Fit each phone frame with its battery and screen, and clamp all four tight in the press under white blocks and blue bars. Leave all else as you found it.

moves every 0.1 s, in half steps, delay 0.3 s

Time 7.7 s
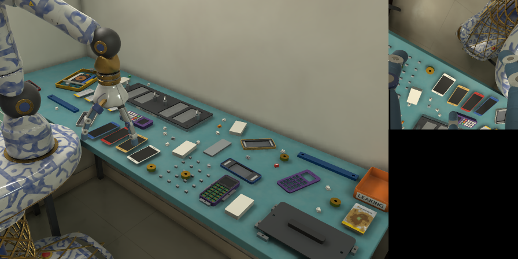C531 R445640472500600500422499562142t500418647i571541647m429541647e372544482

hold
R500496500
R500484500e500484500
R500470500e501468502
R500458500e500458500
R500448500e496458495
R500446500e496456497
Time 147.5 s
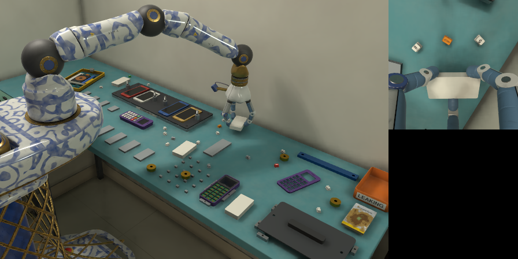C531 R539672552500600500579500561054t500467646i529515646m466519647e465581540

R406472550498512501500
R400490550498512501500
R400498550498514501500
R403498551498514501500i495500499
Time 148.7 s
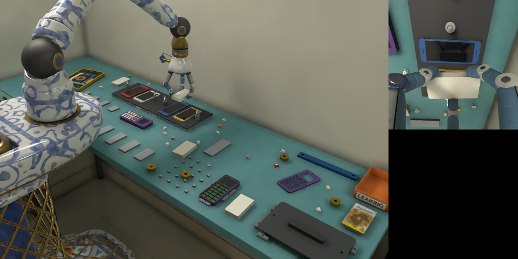C531 R484660580501600499593500537054t500467646i528515646m466519647e422550560

R500522500
R500508500501500502500
hold
hold
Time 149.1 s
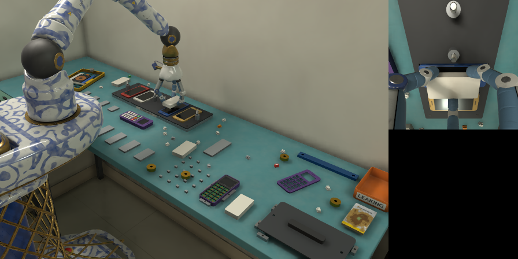C531 R478670583501600499594500533054t500467646i528515646m466519647e419554564

R502504499
R503510501499500498500
R503514501
R502512499
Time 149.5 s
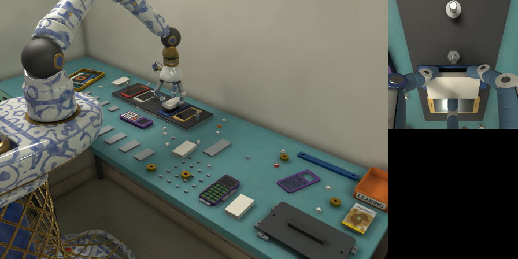C531 R478670583500600499594500533054t500467646i528515646m466519647e419554564

R502508499
R500506500
hold
Rt500502500i496501500m507496499
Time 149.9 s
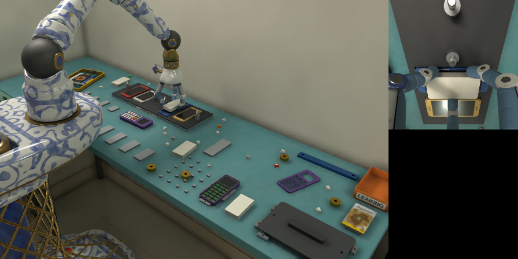C531 R478673583501600498594500533054t500467646i528515646m466519647e420556565

Rt500501500i499500500m502499500
Rt500499500i501500500m499500500
Rt500499500i501501500m499500500
Rt500498500i502501500m499501500
Rt500497500i502502500m498501500
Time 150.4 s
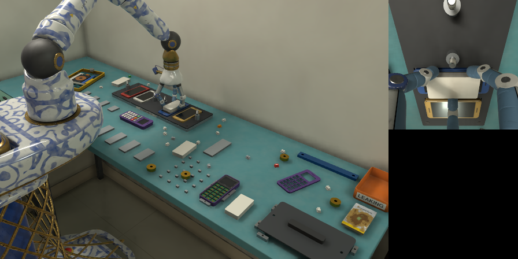C531 R478674583501600498594500533055t500466646i528515646m465520647e420556565

Rt500495500i505504500m497502500
Rt500495500i505504500
Rt500496500i504503500m500501499
Rm502499499
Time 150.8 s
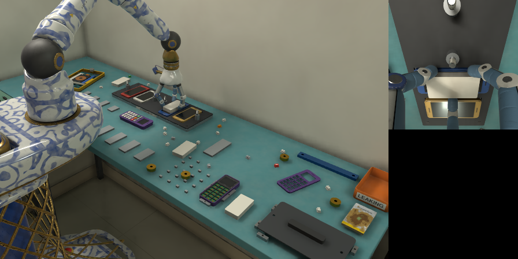C531 R478674583501600499594500533062t500463646i531517646m462521647e420556565

hold
Ri501501500
Rm501500500
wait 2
R500480500t500498500i501501500m499501500e490492498
R501460497e485480492
R502440486500506500500i501501500e483466484
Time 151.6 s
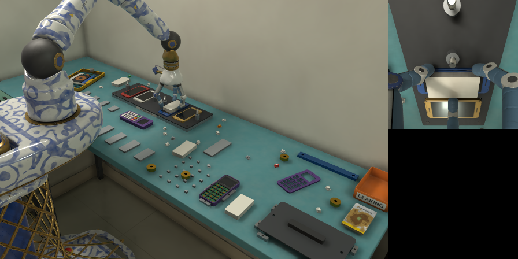C531 R478674583501600498594500533067t500459646i536521646m463521646e420556565

R508434470500514500500e486458476
R516448437500524500500e498460472
R523468405501532502500e512466470
R528484387501538502500
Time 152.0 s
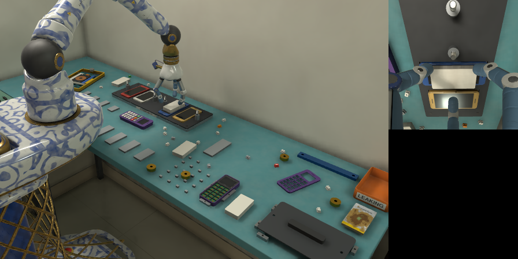C531 R478666582501600499595499532069t500457646i536521646m463522646e418552563

R527494385498538501500
R526498388498538501500
R527500385500538500500
R529500384500538500500
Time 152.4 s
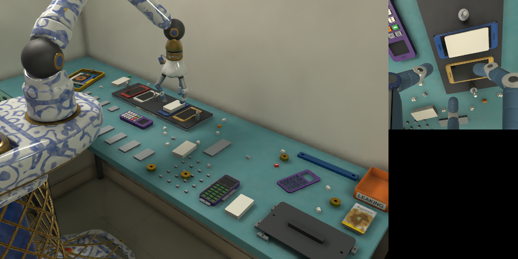C531 R483658561500600500600500507070t500457646i537521646m463522646e421543555

R529502384498538501500
R526508388498538501500e548510475
R524518389500538500500e555518476
R524542402500538500500
